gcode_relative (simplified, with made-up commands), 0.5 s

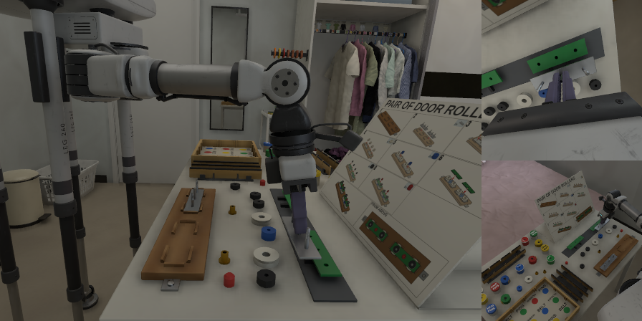R 796 -361 64, 17 2 -99, 16 -99 0, 5. Base. Camera 792 -794 274, -22 94 -25, 97 23 4

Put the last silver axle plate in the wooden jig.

G91 G1 X-117.4 Y-21.4 Z-2.1 A0.0 B0.2 C-0.5 S0.2
